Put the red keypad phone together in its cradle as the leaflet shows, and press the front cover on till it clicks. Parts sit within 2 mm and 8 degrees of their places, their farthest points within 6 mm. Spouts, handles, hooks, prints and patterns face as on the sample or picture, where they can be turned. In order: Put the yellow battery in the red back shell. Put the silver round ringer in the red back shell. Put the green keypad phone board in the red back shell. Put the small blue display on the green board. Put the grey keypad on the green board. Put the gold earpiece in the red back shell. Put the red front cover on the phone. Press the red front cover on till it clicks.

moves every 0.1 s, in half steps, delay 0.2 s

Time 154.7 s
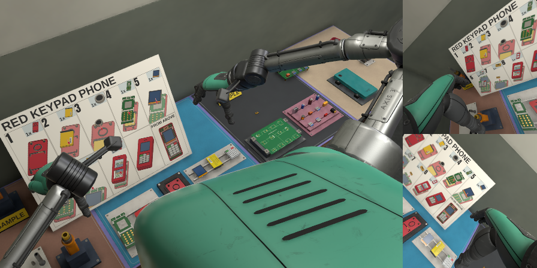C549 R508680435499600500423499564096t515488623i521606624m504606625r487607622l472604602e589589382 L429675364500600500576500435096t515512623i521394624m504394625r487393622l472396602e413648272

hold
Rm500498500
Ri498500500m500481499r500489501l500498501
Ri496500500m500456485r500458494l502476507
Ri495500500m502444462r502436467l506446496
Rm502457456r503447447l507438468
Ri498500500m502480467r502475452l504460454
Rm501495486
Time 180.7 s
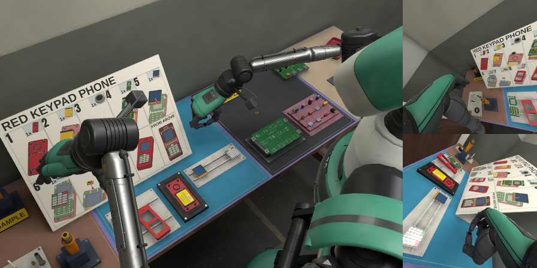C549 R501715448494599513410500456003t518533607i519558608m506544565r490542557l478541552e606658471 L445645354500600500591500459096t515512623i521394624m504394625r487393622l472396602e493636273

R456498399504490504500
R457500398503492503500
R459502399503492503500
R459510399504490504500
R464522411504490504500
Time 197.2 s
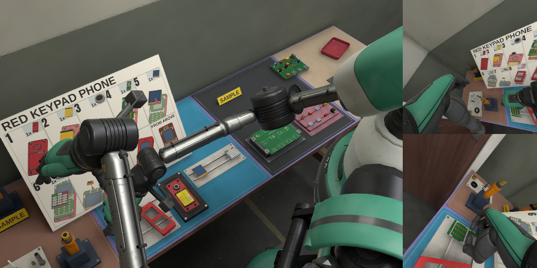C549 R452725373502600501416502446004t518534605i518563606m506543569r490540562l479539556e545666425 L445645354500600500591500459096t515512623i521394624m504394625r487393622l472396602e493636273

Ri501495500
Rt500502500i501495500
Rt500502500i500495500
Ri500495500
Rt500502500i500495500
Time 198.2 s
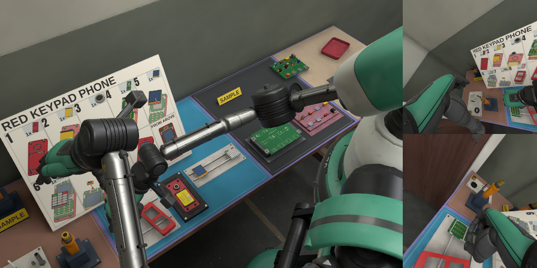C549 R453725373502600501416502446002t517534606i518559608m506543574r490540566l479539560e545666425 L445645354500600500591500459096t515512623i521394624m504394625r487393622l472396602e493636273

R498508496t499490501
R497510495t499495500
R498510496499502501500t500498499
R500510497t500499499
R500510500
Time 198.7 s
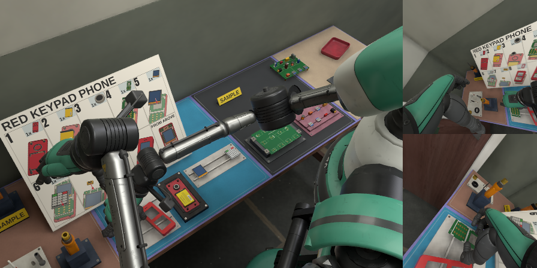C549 R452727372502600501416502446025t516519607i516575608m506543574r490540566l479539560e545666423 L445646354500600500591500459096t515512623i521394624m504394625r487393622l472396602e493636273

R500510500
R500508500501502501500
R500506500
R500504500
hold
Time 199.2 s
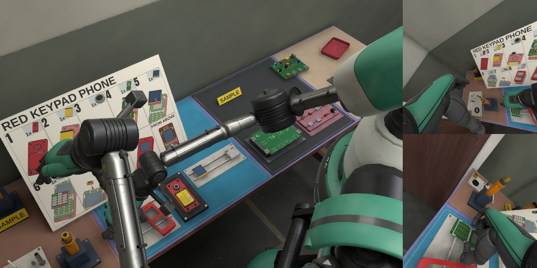C549 R452730372501600501415501447025t516519606i516575608m506543574r490540566l479539560e545667422 L445646354500600500591500459096t515512623i521394624m504394625r487393622l472396602e493636273

hold
hold
Rt500503500i500496500
Rt501505500i501495500
Ri501495500
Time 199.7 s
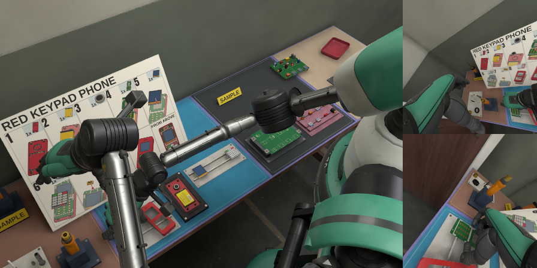C549 R452730372501600501415502447025t516519606i516575608m506543574r490540566l479539560e545667422 L445646354500600500591500459096t515512623i521394624m504394625r487393622l472396602e493636273

Rt500501500
Ri500498499m500500499
Rt499502499i500495498m500500497r500500497l500500498
R501498499t500503499l501500497
R501492499t500505498i501494498m500500497r500500497
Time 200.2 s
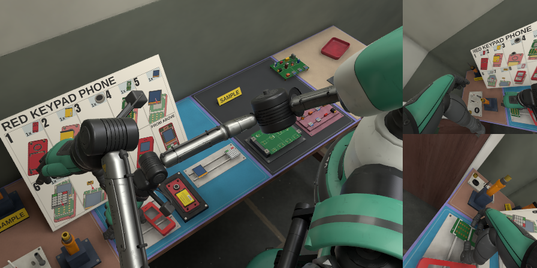C549 R452730372501600501415501447021t516521607i517571608m506544573r490540565l479539559e545667422 L445646354500600500591500459096t515512623i521394624m504394625r487393622l472396602e493636273

R503484503500498500500m500500497r500500497l501501497
R507474507m500500497r500500497
R518468513m500500497l500500498
R534468525499498499500m500500497r500500497l500500498
R549476538
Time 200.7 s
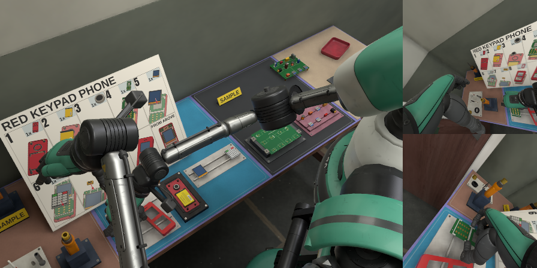C549 R454725373501600501415501447021t516521607i517571608m506544568r490540561l479540555e546667426 L445646354500600500591500459096t515512623i521394624m504394625r487393622l472396602e493636273

R562486547497496500500m500500497r500501497l500501498
R571492553
R575498554
R575502554500498497500m500501498r499501499l500501499e563500567
R573504554500496497500
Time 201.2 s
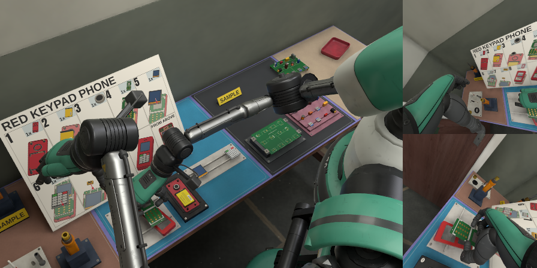C549 R470721386500600500417500445021t516521607i517571608m506544565r490541558l479540552e561671444 L445646354500600500591500459096t515512623i521394624m504394625r487393622l472396602e493636272

R570504551
R558508541499498499500r500501499l500501499
R540514530499498499500
R521516516499498499500
R504514504
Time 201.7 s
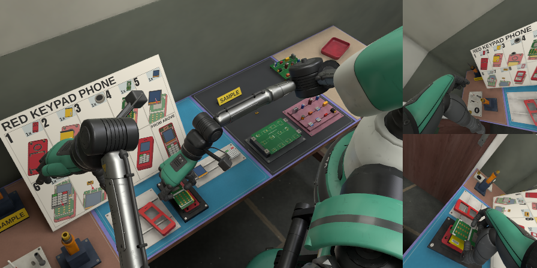C549 R487723398501600500418500443022t516521607i517571608m506545563r490542556l478542551e576670457 L445645354500600500591500459096t515512623i521394624m504394625r487393622l472396602e493636273

hold
hold
hold
R501500501
hold
hold
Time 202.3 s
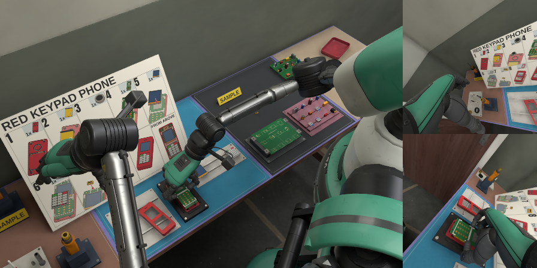C549 R487725398501600499418500443022t516521607i517571608m506545563r490542556l478542551e577670457 L445645354500600500591500459096t515512623i521394624m504394625r487393622l472396602e493636273

R501504501494500495500
R503510503487502491500
R503510503490504494500
hold
R501502501500502500500
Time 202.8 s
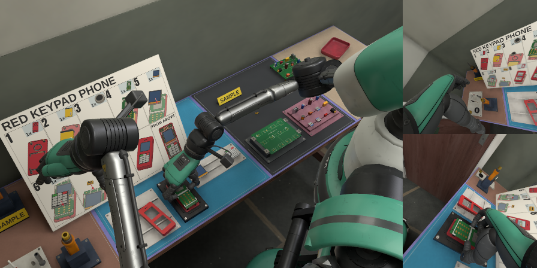C549 R488727399505600493418501443022t516521607i517571608m506545563r490542556l478542551e577670457 L445646354500600500591500459096t515512623i521394624m504394625r487393622l472396602e493636273

R501502501
R500502500
R499502499
hold
R501502499
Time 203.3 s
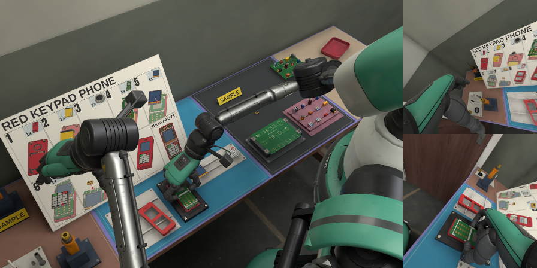C549 R488728399505600493417501444022t516521607i517571608m506545563r490542556l478542551e577671457 L445646354500600500591500459096t515512623i521394624m504394625r487393622l472396602e493636273

hold
R501500501500496500500
R501500501500494500500
R500500500500496500500
hold
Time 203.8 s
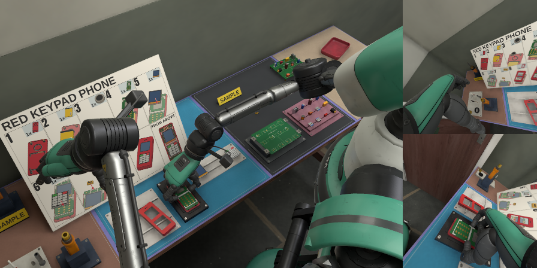C549 R488728399505600493418500443022t517521607i517571608m506545563r490542556l478542551e577670457 L445645354500600500591500459096t515512623i521394624m504394625r487393622l472396602e493636273

R500502500500502500500
hold
R500502500500502500500
hold
hold
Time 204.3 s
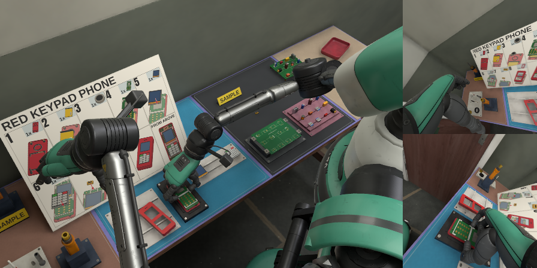C549 R488728398505600493418500443022t517521606i517571608m506545563r490542556l478542551e577671457 L445645354500600500591500459096t515512623i521394624m504394625r487393622l472396602e493636273

R500500500t500502499i500497499
R500498500t501500500i500499500
R500494500t500499500i500501500
R501488501501500501500t500498500i500502500
R508478509503498503500t499497500i500503500
R515472522503498503500t499497500i499505500m500499505r500498503l500500502
R529476542503498503500m500498507r500498506l501498505
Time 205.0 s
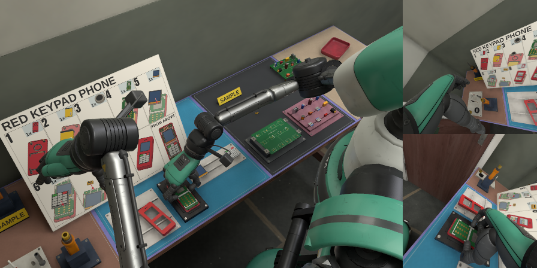C549 R488726399505600494418500443024t517520607i517573608m506545563r490542556l478542551e578670458 L445646354500600500591500459096t515512623i521394624m504394625r487393622l472396602e493636273

R543484560503498503500m500498507r500500505l500498503
R549494568503498503500m500500506r500500503l501498505
R548502567504500501500m500501504r500500502l500500503
R536512550504500501500m500501503r500500502
R523518531503498503500r500500502l500500502
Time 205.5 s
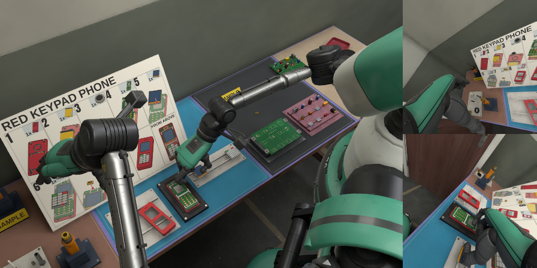C549 R498722413502600497419500442027t516517607i516577608m506543572r490541562l478540556e592663467 L445645354500600500591500459096t515512623i521394624m504394625r487393622l472396602e493636273

R511516515503498503500m500500501r500500502
R502508504r500500502
R500504500r500500502
Rl501499501
hold
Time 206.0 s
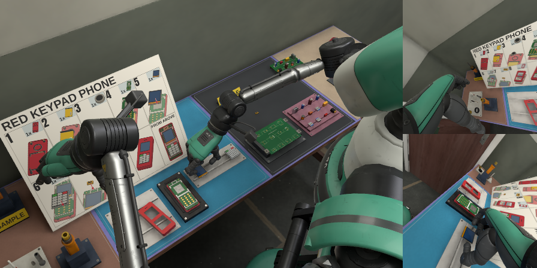C549 R502725419500600500419500441028t516517607i516577608m506543574r490541565l478540559e596662469 L445646354500600500591500459096t515512623i521394624m504394625r487393622l472396602e493636273

hold
R493506499t501505500i501495500
R487512499t500503499i500497499l500500499
R487516499500502500500t500502500i500498500l500501500
R492518500t500499500i500499500
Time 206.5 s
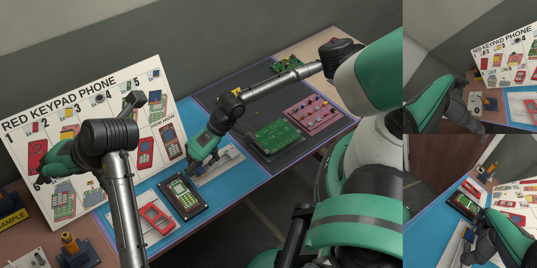C549 R501726419500600500419500441023t516520606i516574608m506543574r490541566l479539560e594663468 L445645354500600500591500459096t515512623i521394624m504394625r487393622l472396602e493636273

R497516500500502500500t500501500i500497499m500500499r500500499l500500499
R500510500t500501500i500499500m500500501r500499500l500499500
R500504500i500498500m500500499r500500499l500500499
Rt501501500i500500501m500500501r500500501l500500501
Rt500502500i500498500m500500499r500501500l501500500
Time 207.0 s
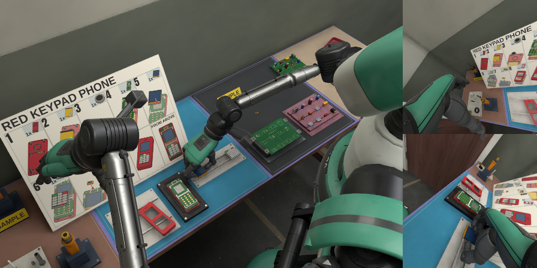C549 R500730419500600500418500442021t516521606i517572608m506543574r490540565l478539559e594664467 L445645354500600500591500459096t515512623i521394624m504394625r487393622l472396602e493636273

R500500500t500501500i500501500m500500501r500500501
Ri500501500
Ri500501500
Rt501502500i501497500
Rt501504500i500495500
Rt501504500i500495500
R500498500i500495500
Rt500500499i500499499m500500499
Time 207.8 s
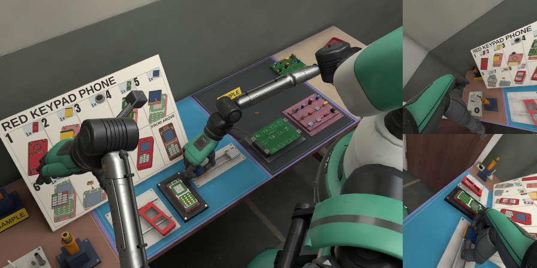C549 R500730419500600500418500442016t517525607i517569608m506543575r490540566l479539559e594665467 L445645354500600500591500459096t515512623i521394624m504394625r487393622l472396602e493636273

Rt500502498i501497498m500500497r500500497l500501498
Rl500500497
R500494500501502501500t500504499i500496499m500500497r500500497
R501486499502502504500m500500497r500500497l500500498
R498476496500500506500m500500497r500500497l501501498e502488507
R492468491502500507500m500500497l501501498
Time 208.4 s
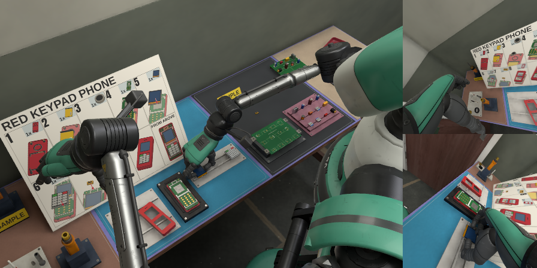C549 R500729419499600500418500443016t517525606i517569608m506544571r490540563l479539557e594664467 L445646354500600500591500459096t515512623i521394624m504394625r487393622l472396602e493636273

R479468476503500508500i501495498m500500497r500500497l500501498
R465474458503500508500
R453484447503500508500m500500497r500501498l500501498
R450494442502500510500
R456504447502500510500
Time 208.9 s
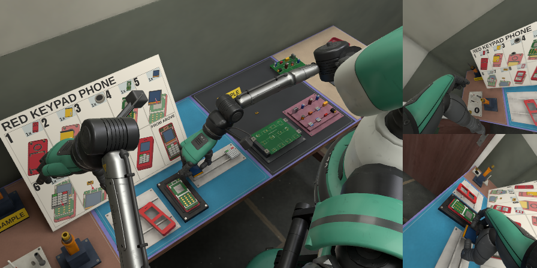C549 R494722412492600502418495443016t517525606i517568608m506544567r490540559l479540554e588666465 L445645354500600500591500459096t515512623i521394624m504394625r487393622l472396602e493636273

R468510461500500508500m500501499r499501499
R483514480502500507500
R495514493502500507500
R501508499
hold
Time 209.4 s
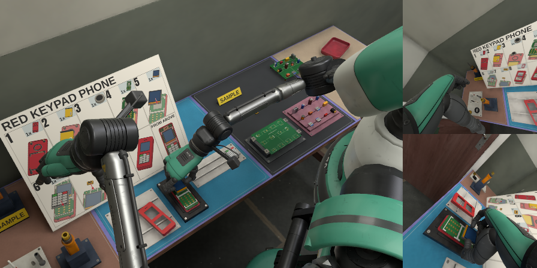C549 R485724402485599504419490443016t517525606i517568608m506544564r490542558l479541553e582671458 L445646354500600500591500459096t515512623i521394624m504394625r487393622l472396602e493636273

hold
hold
hold
R500502503496498502500
R502504504490496502500
R502506504
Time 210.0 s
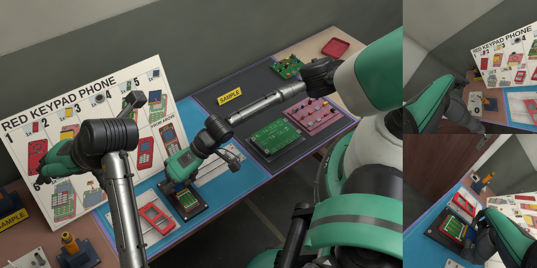C549 R485725402484599503419488442016t517525606i517568608m506545564r490542558l479541552e583671459 L445646354500600500591500459096t515512623i521394624m504394625r487393622l472396602e493636273

R501506501497500500500
R501504499496500499500
R503500497493500496500
R501502499484498488500
R500504500478498483500
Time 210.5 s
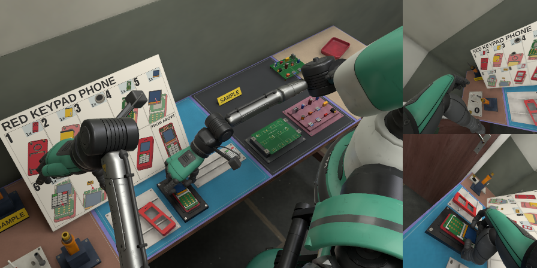C549 R485726402484599497420485442016t517525606i517568608m506545564r490542558l479541553e584671459 L445646354500600500591500459096t515512623i521394624m504394625r487393622l472396602e493636273

R501502501484500488500
R503500503496500496500
R503500503505500494500
R501502501511500488500
R500502500511500488500
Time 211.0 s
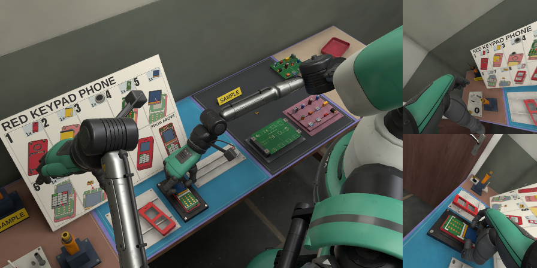C549 R486727402494599488419488443016t517525606i517569608m506545564r490542558l479541553e582670460 L445646354500600500591500459096t515512623i521394624m504394625r487393622l472396602e493636273

R500504500508500491500
R499502501
R499500501501500501500
hold
hold
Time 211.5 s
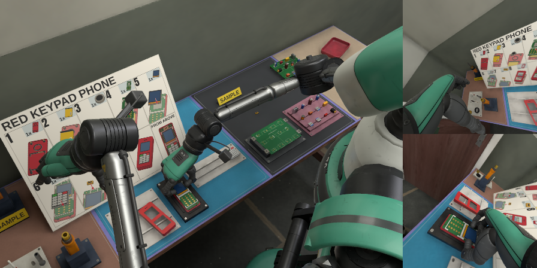C549 R486727403500600493418496442016t517525606i517569608m506545564r490542558l479541553e578669459 L445645354500600500591500459096t515512623i521394624m504394625r487393622l472396602e493636273

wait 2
R500500500t500502499i500498499
R500498500t499500500i500499500
R500492500t500499500i500501500
R501484501501500501500t500498500i500502500
R515478510t500497500i500503500
R531476525503500500500t500497500i500504500m500499504r500499502l500499502
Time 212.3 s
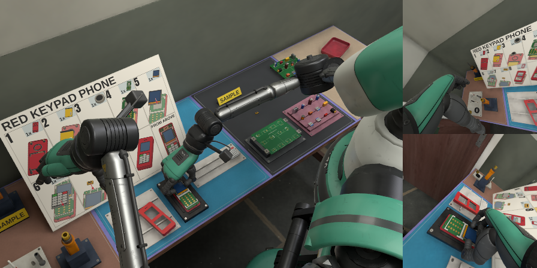C549 R486726403499600494418496442018t517524606i517569608m506545564r490542558l479541552e579669459 L445646354500600500591500459096t515512623i521394624m504394625r487393622l472396602e493636273

R553480542m500500506r500499504l500500503e549470538
R570486557501498499500m500500506l500499503
R580494563501498499500m500500506
R580498563503500500500r500500502l500500502
R580500563r500500502l500500502
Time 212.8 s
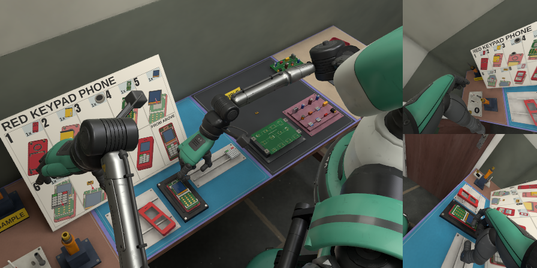C549 R501721415499600496419497442022t517521606i517573608m506544571r490541562l478540556e594661469 L445645354500600500591500459096t515512623i521394624m504394625r487393622l472396602e493636272

R580502563501498499500m500500501r500500502
R579502562503498497500r500500502l500500502
R574504561r500500502
R559512548503500500500i499499500r500500502l501500501
R539516532
